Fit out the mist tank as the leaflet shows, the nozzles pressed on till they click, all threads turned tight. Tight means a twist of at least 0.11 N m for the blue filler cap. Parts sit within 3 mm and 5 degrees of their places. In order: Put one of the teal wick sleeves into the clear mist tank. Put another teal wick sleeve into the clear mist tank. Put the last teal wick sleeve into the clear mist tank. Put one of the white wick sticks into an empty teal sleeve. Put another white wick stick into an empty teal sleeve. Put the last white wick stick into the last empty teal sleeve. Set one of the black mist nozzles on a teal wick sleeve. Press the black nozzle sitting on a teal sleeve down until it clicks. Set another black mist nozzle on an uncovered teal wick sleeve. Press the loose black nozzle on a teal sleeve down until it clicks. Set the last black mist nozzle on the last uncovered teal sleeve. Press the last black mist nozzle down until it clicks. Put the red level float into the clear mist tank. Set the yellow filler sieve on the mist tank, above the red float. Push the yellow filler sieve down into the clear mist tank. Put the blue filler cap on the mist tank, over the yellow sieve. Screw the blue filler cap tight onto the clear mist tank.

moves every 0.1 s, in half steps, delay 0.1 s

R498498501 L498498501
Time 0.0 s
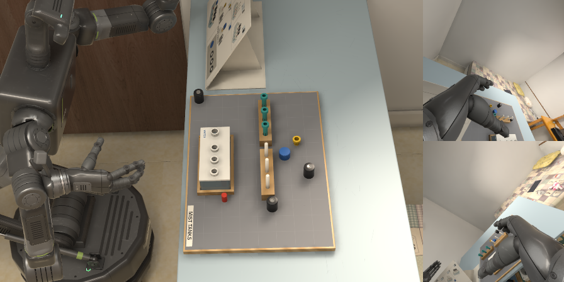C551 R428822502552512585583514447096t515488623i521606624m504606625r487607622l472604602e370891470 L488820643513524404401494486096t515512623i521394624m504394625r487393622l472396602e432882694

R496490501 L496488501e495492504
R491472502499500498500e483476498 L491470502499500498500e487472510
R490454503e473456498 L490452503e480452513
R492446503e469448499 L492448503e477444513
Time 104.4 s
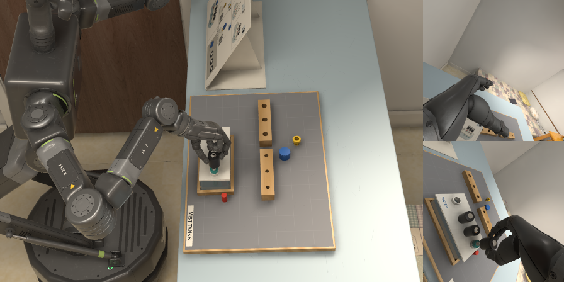C551 R478873537516594471590498544024t515527625i524567626m506566625r489542556l478542551e410841473 L497808658523524406403495475096t515512623i521394624m504394625r487393622l472396602e429867705

hold
hold
R499510498502500499500
R499520498
R499526498502500499500
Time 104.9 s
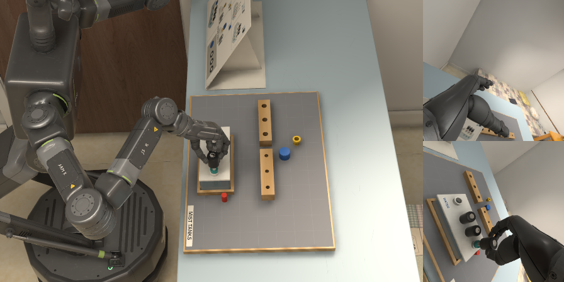C551 R478874538516594471590498544024t515527625i524567626m506566625r489542556l478542551e410841473 L497808658523524406403495475096t515512623i521394624m504394625r487393622l472396602e429867705

R497522500
R497520500
R498516501
R498516501
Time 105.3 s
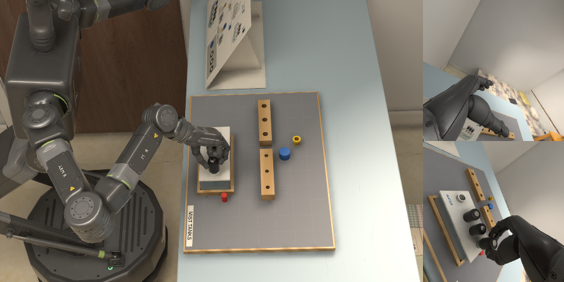C551 R478879537516595472590497544024t515527625i524567626m506566625r489542556l478542551e409843472 L497808658523524406403495475096t515512623i521394624m504394625r487393622l472396602e429867705

R498516501t502512497i499492498r500501500
hold
hold
hold
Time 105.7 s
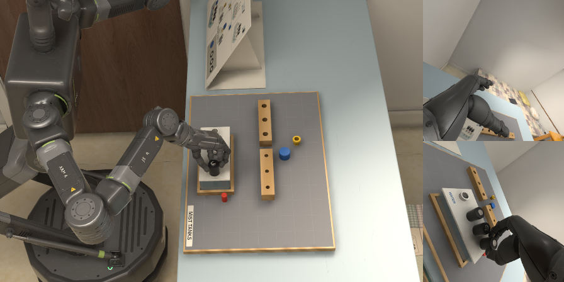C551 R478882537516595472590497544024t515527625i524566626m506566625r490543556l478542551e409845472 L497808658523524406403495475096t515512623i521394624m504394625r487393622l472396602e429867705

R497498500
hold
hold
Rt501506499i499496499m500498499
Rt499500500i500499500m500499500
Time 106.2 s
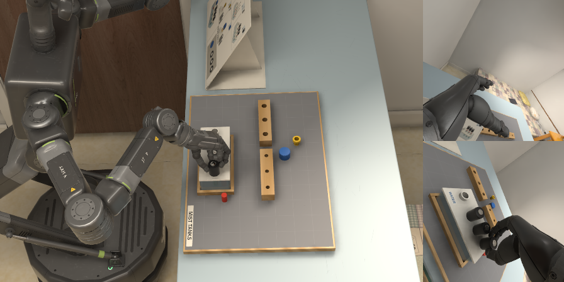C551 R478882537516595472590497544024t515527625i524567626m506566625r490543556l478542551e409845472 L497808658523524406403495475096t515512623i521394624m504394625r487393622l472396602e429867705

Rt500499500i500501500m500501500
Rt500499500i500502500m500502500
Rt500499500i500503500m500503500
Rt500498500i500503500m500503500
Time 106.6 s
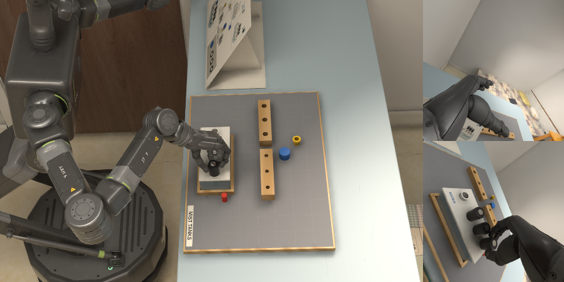C551 R478882537516595472590497544028t515525625i524568626m506568625r490543556l478542551e409845472 L497808658523524406403495475096t515512623i521394624m504394625r487393622l472396602e429867705

Rt500496500i500503500m500504500r500499502l501498502
Rr500498506l500499503
Rr500499505l501498506
Rr500499503l500500504
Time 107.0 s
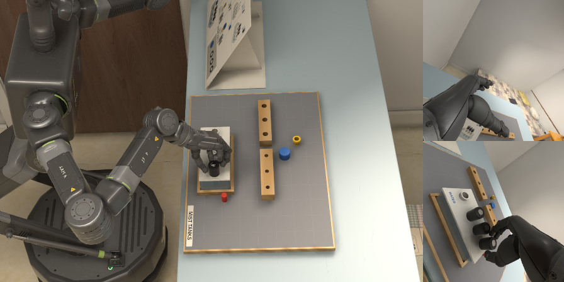C551 R478882537516595472590497544035t515522625i524572626m506572625r490541560l478541553e408845472 L497808658523524406403495475096t515512623i521394624m504394625r487393622l472396602e429867705

R498492501r500500502l500500502
R498482501t500500499r500500502l500500502
R498472501r500500502
R499466498r500500502
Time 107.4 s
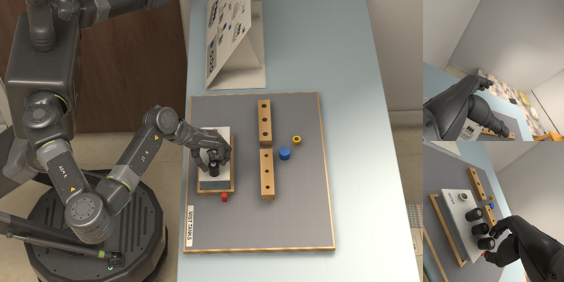C551 R478880537516595472590497544035t515521624i524572626m506572625r490541563l478540557e409844472 L497808658523524406403495475096t515512623i521394624m504394625r487393622l472396602e429867705

R499470498504500502500t500505500i500494500m500495500r500499503l501499502
R499484498513500507500t500504500
R500494497523500513500t500504500i500494499m500495500
R502498496527500515500t500504500i500494499m500495500
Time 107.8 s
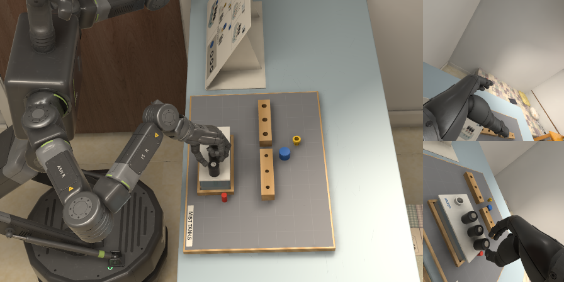C551 R478876537513597478590498544027t515525624i524567626m506568625r490540566l479539559e408843472 L497808658523524406403495475096t515512623i521394624m504394625r487393622l472396602e429867705

R502498496525500513500i500494500m500495500
R502498496523500513500t500503500i500496500m500495500
R500498497519500511500t500504500i500496500m500495500
R500498497515500509500t500504500i500495500m500495500
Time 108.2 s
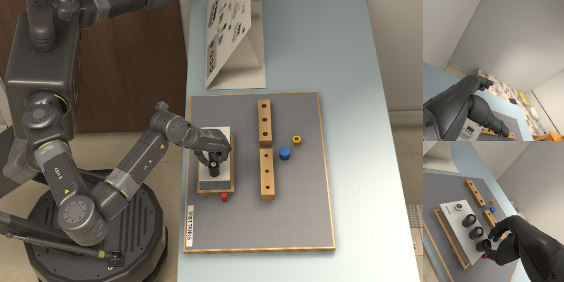C551 R479876537503600495590500543018t515528624i524561625m506562625r490540566l479539560e405844471 L497808658523524406403495475096t515512623i521394624m504394625r487393622l472396602e429867705

R499502498508500504500t500504500m500495500
R497510500t500504500m500496500
R497518502t500504500
R498520501t500504500
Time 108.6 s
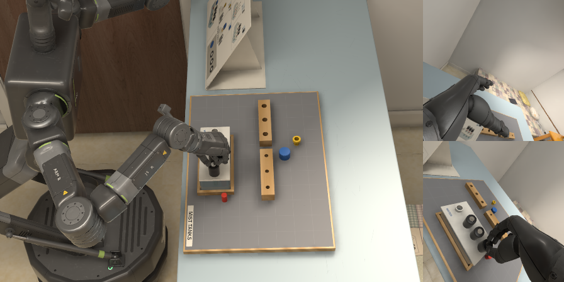C551 R479878537500600500590500544008t515533624i524556625m506557625r490540566l479539560e404844470 L497808658523524406403495475096t515512623i521394624m504394625r487393622l472396602e429867705

R497520500t500501500
R497528500t500504499i499498500m500498500r500500499l500500499
R497532500t501509497i499496499m500496499r500500497l500500498e495500497
Rt501512496i499495498m500496498l501500497
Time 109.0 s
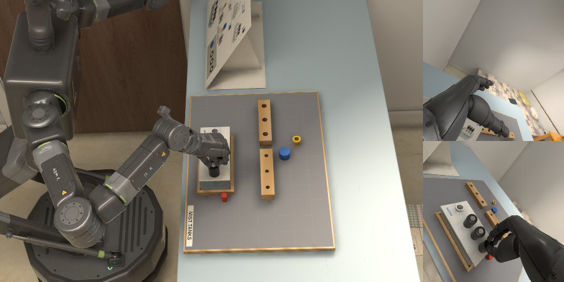C551 R479879537502600500590498543005t515534624i523555625m506554625r490540566l479539559e404845470 L496807658523524406403495475096t515512623i521394624m504394625r487393622l472396602e429867705

Rr500500497
Rr500500497l501501497
hold
Rr500500497l500500498
R499528498r500501497l500500498
R499520498
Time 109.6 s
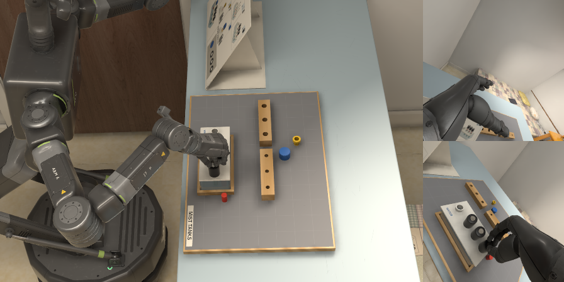C551 R479879537502600500590498543004t514534624i523555625m506551623r490540561l479540555e403844470 L496808658523524406403495475096t515512623i521394624m504394625r487393622l472396602e429867705

R499510498r500501497l500501498
R499496498500498503500
R498478497500500503500
R498462491500510500500t500498500i500501500m500503501r500500501l500500501
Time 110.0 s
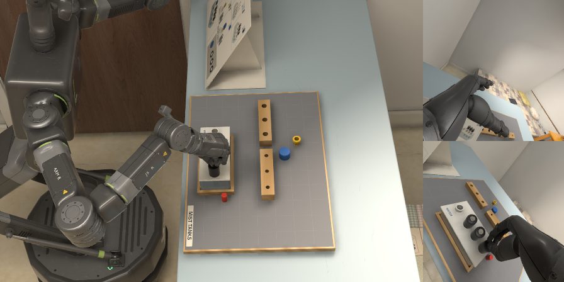C551 R479879538500600500590500544000t516543622i523553624m506551623r490541557l478540552e404844470 L497808658523524406403494475096t515512623i521394624m504394625r487393622l472396602e429867705

R502456486499520498500t500490502i501510501m500511502r500501504l501498503
R507460479499526498500t499484502i501514501m500515502r500499505l500499505
R510468474500530500500t499486502i500513501m500513501
R510480474500528500500r500500502l500500502
